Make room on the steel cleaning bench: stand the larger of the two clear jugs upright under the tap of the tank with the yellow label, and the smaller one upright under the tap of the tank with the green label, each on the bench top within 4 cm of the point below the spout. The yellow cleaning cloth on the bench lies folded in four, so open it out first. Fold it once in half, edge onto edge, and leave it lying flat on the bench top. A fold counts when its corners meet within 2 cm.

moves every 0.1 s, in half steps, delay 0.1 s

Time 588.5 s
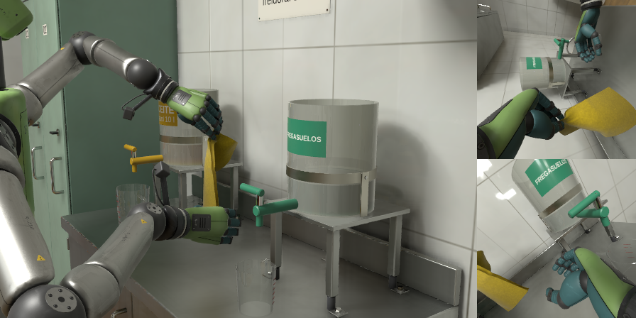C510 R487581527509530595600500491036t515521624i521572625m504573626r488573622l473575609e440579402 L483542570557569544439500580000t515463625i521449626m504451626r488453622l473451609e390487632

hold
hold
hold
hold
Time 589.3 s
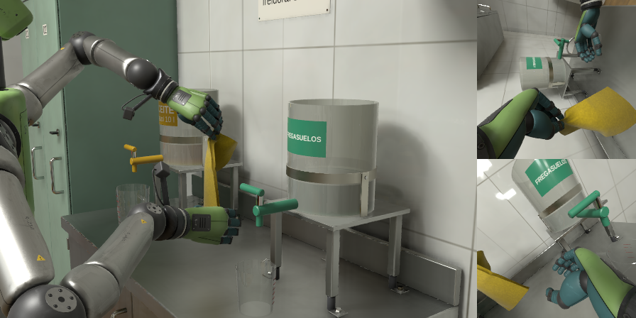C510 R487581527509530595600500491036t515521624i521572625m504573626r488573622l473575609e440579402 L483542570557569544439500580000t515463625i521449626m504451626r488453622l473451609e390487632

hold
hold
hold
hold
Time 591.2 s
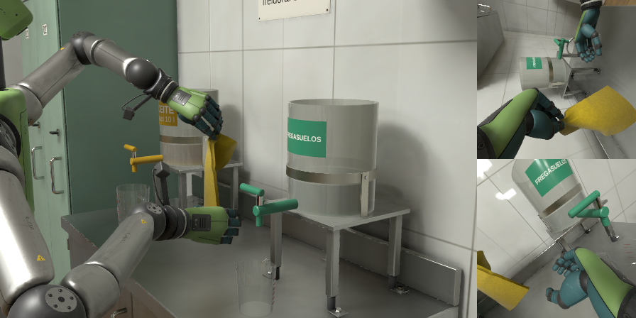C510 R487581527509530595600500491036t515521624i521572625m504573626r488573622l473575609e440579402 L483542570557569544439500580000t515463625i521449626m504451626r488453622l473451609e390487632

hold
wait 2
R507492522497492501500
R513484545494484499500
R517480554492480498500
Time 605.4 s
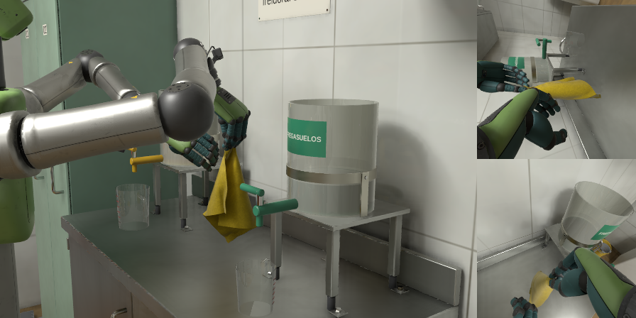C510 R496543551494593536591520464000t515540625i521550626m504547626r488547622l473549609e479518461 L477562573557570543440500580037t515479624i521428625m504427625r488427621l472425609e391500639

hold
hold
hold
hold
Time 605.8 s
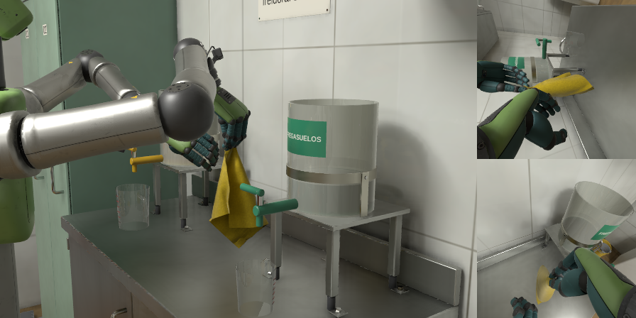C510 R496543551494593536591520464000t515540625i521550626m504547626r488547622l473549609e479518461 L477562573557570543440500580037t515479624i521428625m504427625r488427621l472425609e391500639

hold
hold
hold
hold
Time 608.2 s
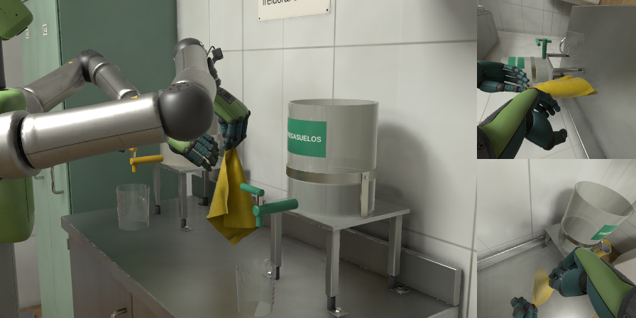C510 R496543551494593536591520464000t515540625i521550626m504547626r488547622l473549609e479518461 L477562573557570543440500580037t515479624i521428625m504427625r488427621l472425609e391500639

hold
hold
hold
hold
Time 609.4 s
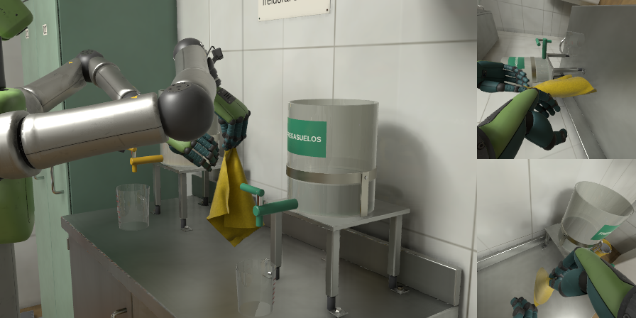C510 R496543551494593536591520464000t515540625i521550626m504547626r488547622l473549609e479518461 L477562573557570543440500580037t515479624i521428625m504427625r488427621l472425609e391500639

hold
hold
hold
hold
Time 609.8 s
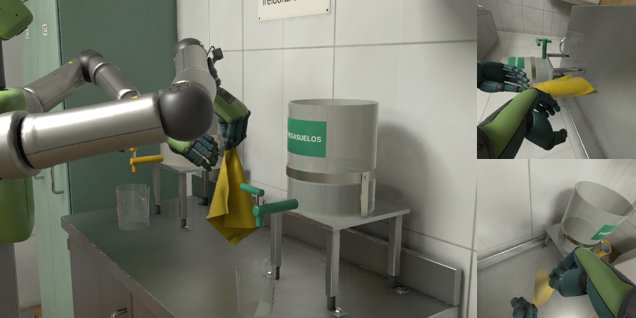C510 R496543551494593536591520464000t515540625i521550626m504547626r488547622l473549609e479518461 L477562573557570543440500580037t515479624i521428625m504427625r488427621l472425609e391500639

hold
hold
hold
hold
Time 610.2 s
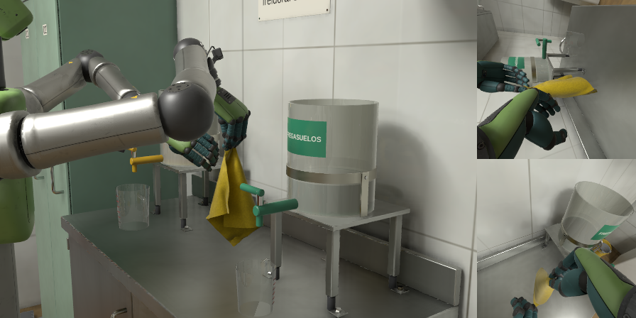C510 R496543551494593536591520464000t515540625i521550626m504547626r488547622l473549609e479518461 L477562573557570543440500580037t515479624i521428625m504427625r488427621l472425609e391500639

hold
hold
R502500501499514506500e495478506 L490510488504502497500
R504498500500528513500e491456513 L482520475506504492500
R504498502501534516500e488450514 L476522467507504490500
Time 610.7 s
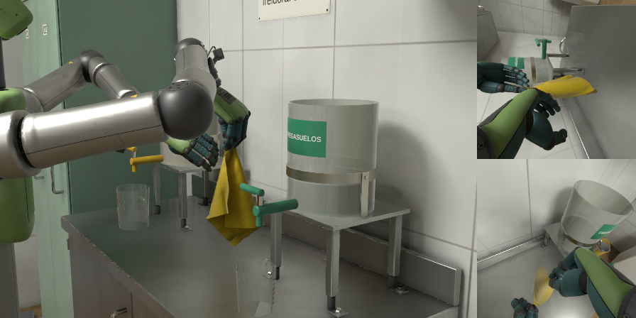C510 R496543551493593536591521463000t515540625i521550626m504547626r488547622l473549609e479516461 L476562573558569544440500580037t515479624i521428625m504427625r488427621l472425609e392500639

R504500502500534518500e487454516 L476522467505504491500
R504498500500532518500e488464519 L480522469505506491500
R504498500501532516500e488470519 L484522469506506492500
R504500500501534516500e490472520 L488522467506504492500
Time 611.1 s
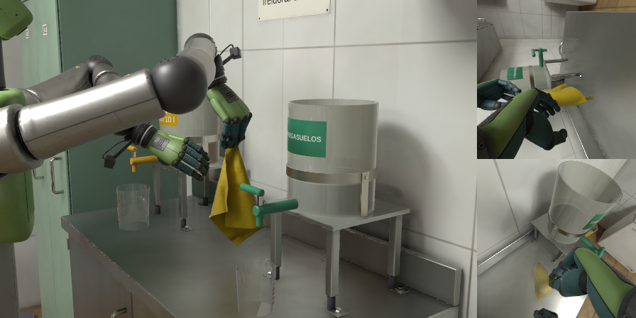C510 R497543551491592538575531442000t515540625i521550626m504547626r488547622l473549609e476506465 L472567566564563544442501582037t515479624i521428625m504427626r488427621l472425609e397504637

R504498500500534518500e487472520 L493522467507504490500
R504498502500532518500e489474521 L498522465507506490500
R504498502499532515500e487476520 L501522464506506492500
R504500500499534515500e489480521 L505522464505504491500
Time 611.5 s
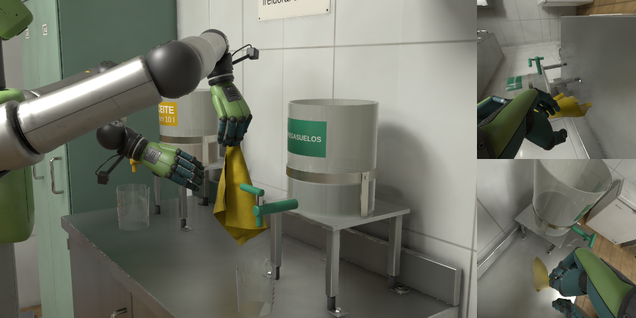C510 R498542552490590541550541424000t515540625i521550626m504547626r488547622l473549609e473500469 L469572558570555545446500584037t515479624i521428625m504427625r488427621l472425609e406508633

R504500500501534516500e488480519 L508522463505504491500
R504498502501532516500e493488519 L510522464506504492500
R504498502501530516500e498500517 L509520466506504492500
R504500502501520512500 L507512479503504495500
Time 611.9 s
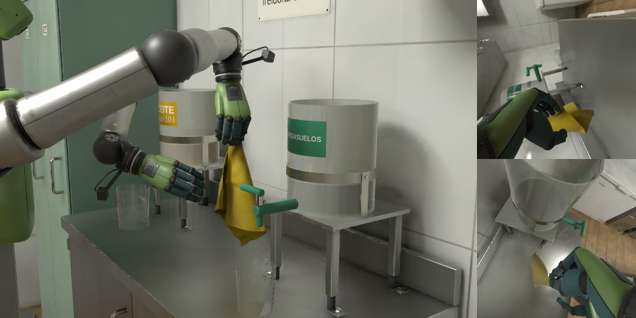C510 R499542552490589544524545414000t515540625i521550626m504547626r488547622l473549609e471496473 L471576550575549545449500586037t515479624i521428625m504427626r488427621l472425609e416513625

L502504492501502498500
R498500499500500500500
hold
hold
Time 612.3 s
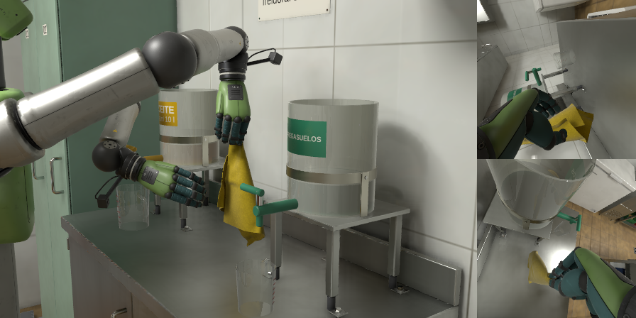C510 R499542552489589545514546413000t515540625i521550626m504547626r488547622l473549609e471497475 L472578547577547544450500587037t515479624i521428625m504427626r488427621l472425609e419515623

L499500502
hold
hold
hold
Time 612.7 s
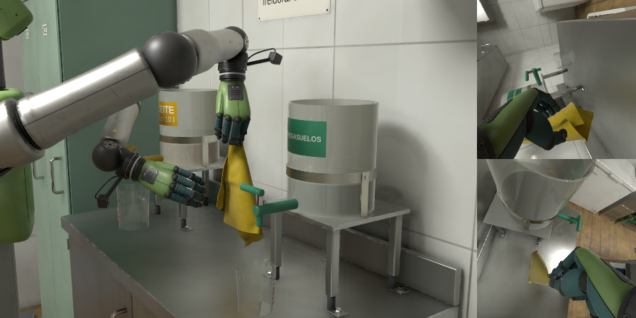C510 R499542552489589545515546413000t515540625i521550626m504547626r488547622l473549609e471497475 L472578547577547544450500587037t515479624i521428625m504427626r488427621l472425609e419515623

hold
hold
hold
hold
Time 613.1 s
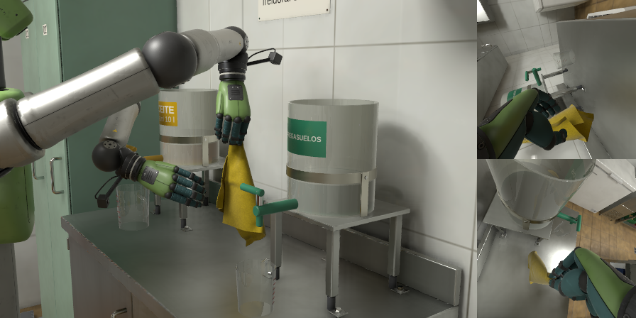C510 R499542552489589545515546413000t515540625i521550626m504547626r488547622l473549609e471497475 L472578547577547544450500587037t515479624i521428625m504427626r488427621l472425609e419515623

hold
hold
hold
hold
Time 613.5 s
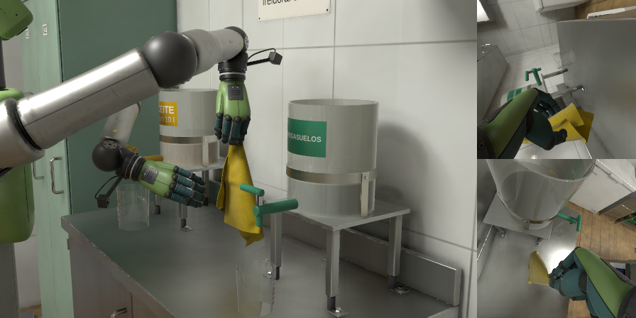C510 R499542552489589545515546413000t515540625i521550626m504547626r488547622l473549609e471497475 L472578547577547544450500587037t515479624i521428625m504427626r488427621l472425609e419515623

hold
hold
hold
hold
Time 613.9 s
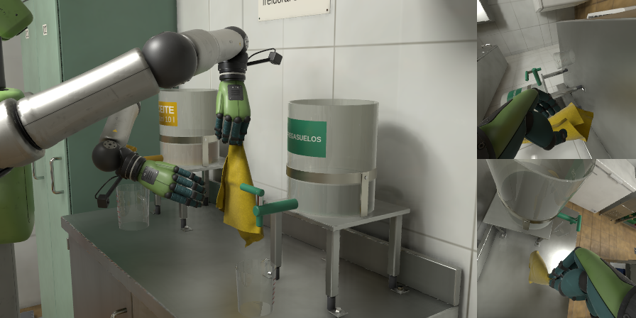C510 R499542552489589545515546413000t515540625i521550626m504547626r488547622l473549609e471497475 L472578547577547544450500587037t515479624i521428625m504427626r488427621l472425609e419515623

hold
hold
hold
hold
hold
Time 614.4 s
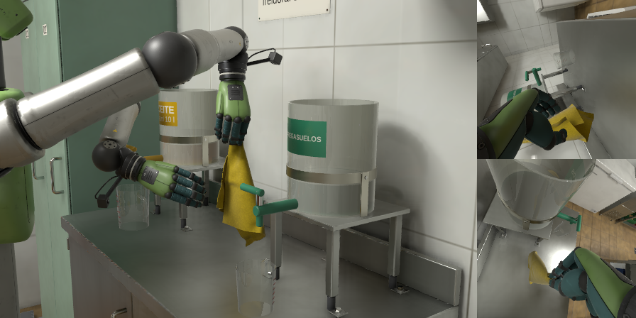C510 R499542552489589545515546413000t515540625i521550626m504547626r488547622l473549609e471497475 L472578547577547544450500587037t515479624i521428625m504427626r488427621l472425609e419515623

hold
hold
hold
hold
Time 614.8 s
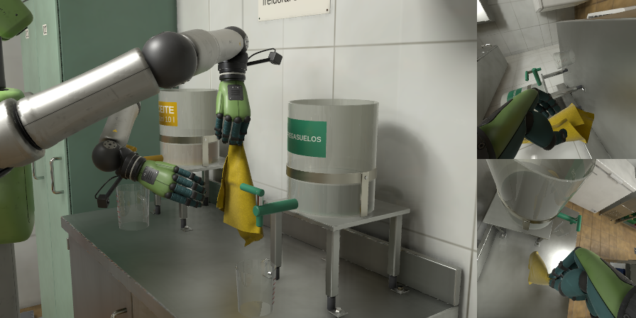C510 R499542552489589545515546413000t515540625i521550626m504547626r488547622l473549609e471497475 L472578547577547544450500587037t515479624i521428625m504427626r488427621l472425609e419515623

hold
hold
hold
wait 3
L518504496505488494500
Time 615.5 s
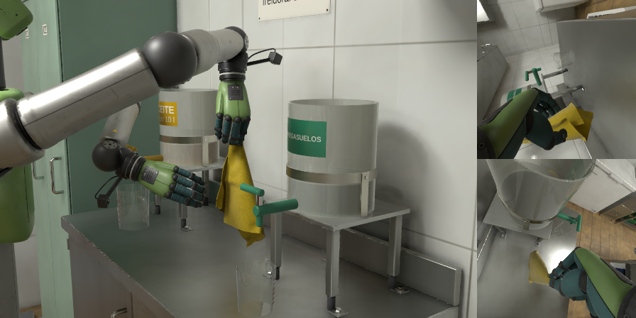C510 R499542552489589545515546413000t515540625i521550626m504547626r488547622l473549609e471497475 L472578547577547544450500587037t515479624i521428625m504427626r488427621l472425609e419515623

L536506492511474488500
L542508488512470486500
L539506491510472485500e545538440
L535508498508478489500e528546463
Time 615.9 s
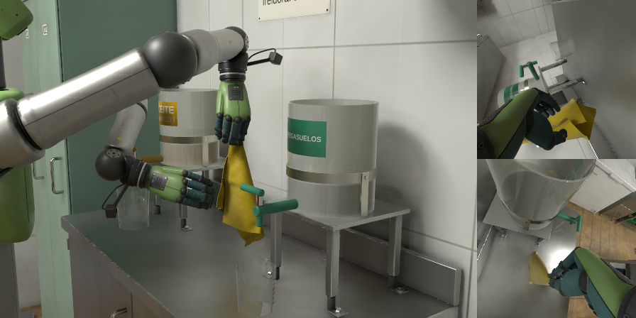C510 R499542552489589545515546413000t515540625i521550626m504547626r488547622l473549609e471497475 L478579546572538558438499578037t515479624i521428625m504427626r488427621l472425609e428519613

L533510506505484494500e514536482
L529510517502492496500
L525510522
L514506516
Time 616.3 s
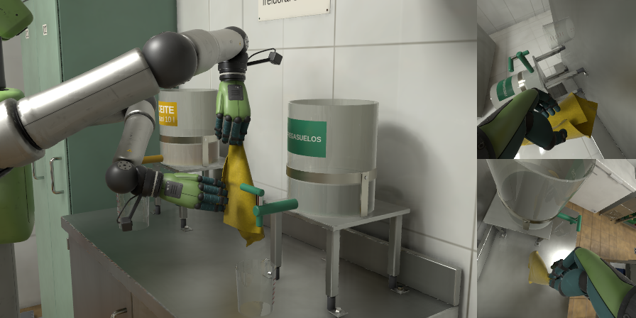C510 R499542552489589545515546413000t515540625i521550626m504547626r488547622l473549609e471497475 L485580548566532568428500570037t515479624i521428625m504427626r488427621l472425609e431526608

L504502505
hold
hold
hold
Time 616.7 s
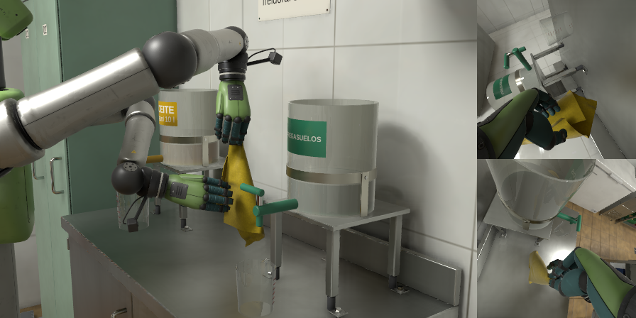C510 R499542552489589545515546413000t515540625i521550626m504547626r488547622l473549609e471497475 L487581550566532568428500570037t515479624i521428625m504427626r488427621l472425609e431526610

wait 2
Lt500497500i500501500m500503499r500502500l500503500
L501500503t500495500i500504500m500506499r500504500l500506500
L503500504m500505500r500504500
Lt500496500i500504500m500504500r500504500l501505500
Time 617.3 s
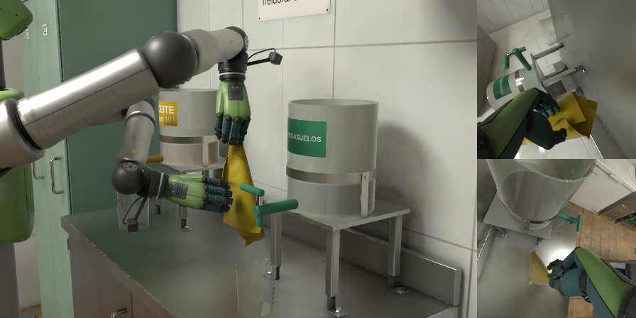C510 R499542552489589545515546413000t515540625i521550626m504547626r488547622l473549609e471497475 L487581550566532568428500570032t515477624i521429625m504430625r488429621l472427609e430526610

L504500502t500497500i500504500m500504500r500504500l501505500
Lt500497500m500505500r499504500l500505500
Lt500497500i500504500r499504500l500505500
Lt500496500i500504500m500504500r500504500l500505500
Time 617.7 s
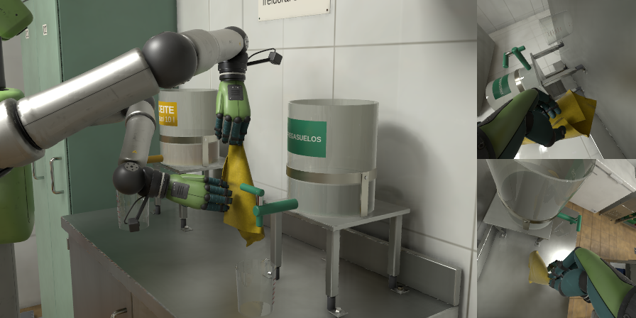C510 R499542552489589545515546413000t515540625i521550626m504547626r488547622l473549609e471497475 L488581550566532568428500570023t515472624i521434625m504436625r488434621l473434609e430526610

Lt500496500i500504500m500505500r500505500l500505500
Lt500496500i500504500r500505500l500505500
Lt500496500i500504500m500505500r500505500l500505500
Lt500496500i500504500m500505500r500505500l500505500
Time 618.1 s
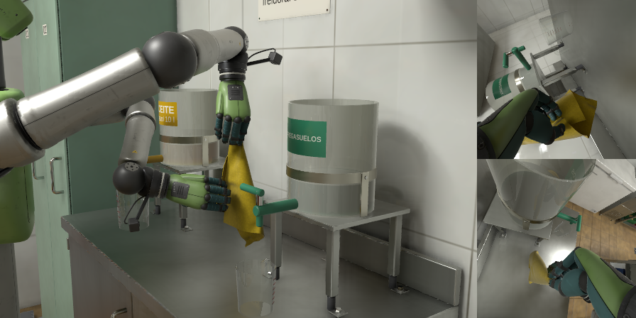C510 R499542552489589545515546413000t515540625i521550626m504547626r488547622l473549609e471497475 L488581550566532568428500570013t515468624i521439625m504441625r487439621l472440609e430526610

Lt500496500i500504500m500505500r500505500l500505500
Lt500496500i500504500m500505500r500505500l500504500
Lt500496500i500504500m500504500r500505500
Lt500496500i500504500m500505500r500505500l500505500
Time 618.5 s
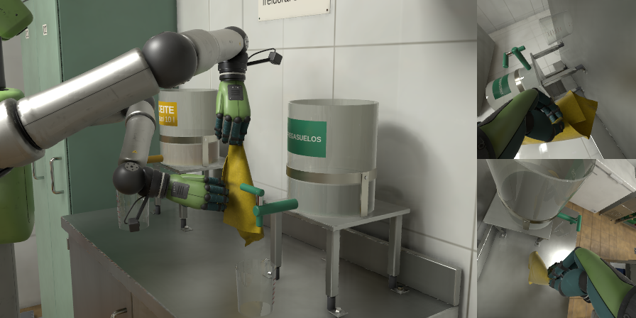C510 R499542552489589545515546413000t515540625i521550626m504547626r488547622l473549609e471497475 L488581550566532568428500570003t515463624i521444625m504447625r487445622l472446609e430526610

Lt500496500i500505500m500505500r500505500
Lt500495500i500505500r500505500
Lt500493500i500506499
Lt500492499i500506498
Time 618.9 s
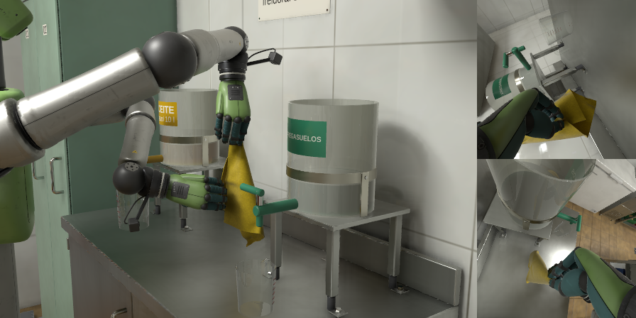C510 R499542552489589545515546413000t515540625i521550626m504547626r488547622l473549609e471497475 L488581550566532568428500570000t515462625i521447626m504451626r487451622l472451609e430526610

Lt500491497m501504498
Lt501484494i499510496m501506497
Lt502478491i498513495m501508496
hold
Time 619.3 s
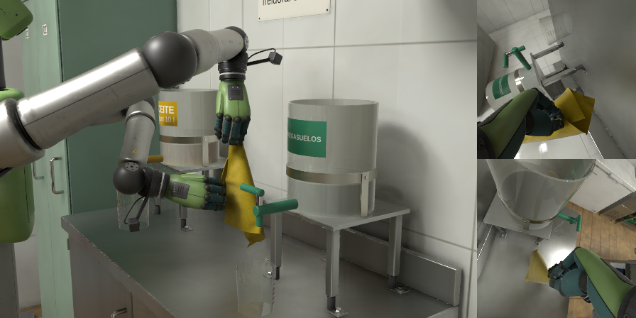C510 R499542552489589545515546413000t515540625i521550626m504547626r488547622l473549609e471497475 L488581550566532568428500570000t515461626i522448626m504451626r487453622l472451609e430526610

hold
hold
hold
hold
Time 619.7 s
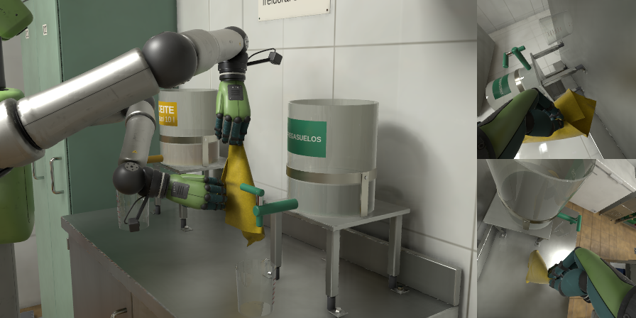C510 R499542552489589545515546413000t515540625i521550626m504547626r488547622l473549609e471497475 L488581550566532568428500570000t515460625i521448626m503451626r487453622l472451609e430526610

hold
hold
hold
hold
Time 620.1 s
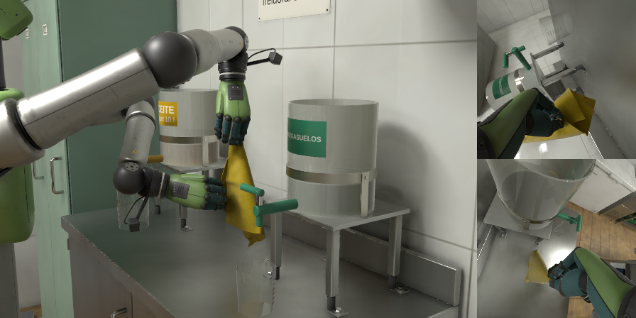C510 R499542552489589545515546413000t515540625i521550626m504547626r488547622l473549609e471497475 L488581550566532568428500570000t515460625i521448626m503451626r487453622l472451609e430526610

hold
hold
hold
R502500501500498500500 L498498504502500501500
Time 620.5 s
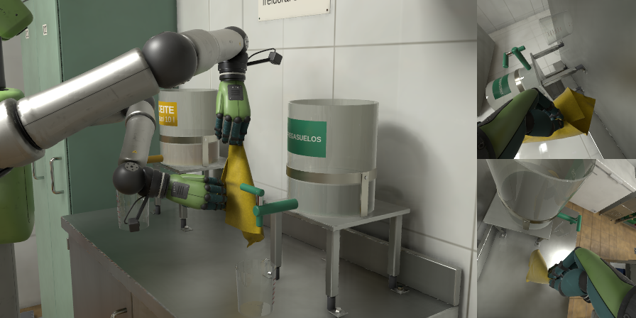C510 R499542552489589545515546413000t515540625i521550626m504547626r488547622l473549609e471497475 L488581550566532568428500570000t515460625i521448626m503451626r487453622l472451609e430526610

R504498502502484496500 L493492514509506505500
R503498504505470494500 L489488526515510510500
R503496504505466494500 L484484530518512514500e474454527
R505498503505464494500 L483484532519512515500
